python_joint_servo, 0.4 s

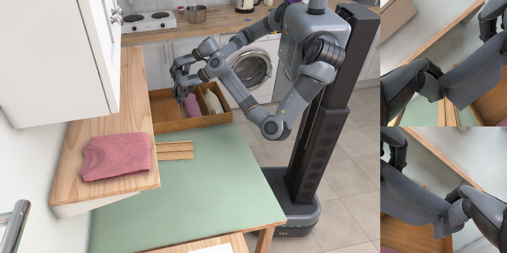R joints 30 48 -48 118 6 -63 65, 609 -106 1035, 34 7 -94, 93 11 35, 5, tips 18 37 123, 25 60 124, 6 58 124, -14 43 57. L joints 25 23 -45 113 -15 -82 63, 587 57 1033, 34 1 -94, -93 -12 -34, 10, tips 16 -35 123, 25 -61 124, 6 -62 124, -14 -43 57. Torso joints 739. Base. Camera 498 1068 1699, 4 -77 -64, -100 -2 -5
right.servo_j([0.525, 0.842, -0.836, 2.055, 0.100, -1.098, 1.132])
right.gripper.move(0.005)
right.move_thumb(0.018, 0.037, 0.123)
right.move_index(0.025, 0.060, 0.124)
right.move_middle(0.006, 0.058, 0.124)
right.move_ring(-0.014, 0.043, 0.057)
left.servo_j([0.432, 0.402, -0.783, 1.969, -0.257, -1.432, 1.095])
left.gripper.move(0.010)
left.move_thumb(0.016, -0.035, 0.123)
left.move_index(0.025, -0.061, 0.124)
left.move_middle(0.006, -0.062, 0.124)
left.move_ring(-0.014, -0.043, 0.057)
torso.move(0.739)
base.move(0.000, 0.000, 0.000)

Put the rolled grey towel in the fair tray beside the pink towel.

right.servo_j([0.511, 0.884, -0.778, 1.877, 0.101, -0.804, 1.078])
right.gripper.move(0.000)
right.move_thumb(0.018, 0.046, 0.119)
right.move_index(0.025, 0.055, 0.122)
right.move_middle(0.006, 0.053, 0.122)
left.servo_j([0.568, 0.284, -0.857, 1.698, -0.377, -1.358, 1.234])
left.gripper.move(0.000)
left.move_thumb(0.018, -0.046, 0.119)
left.move_index(0.025, -0.055, 0.122)
left.move_middle(0.006, -0.058, 0.122)
left.move_ring(-0.013, -0.042, 0.057)
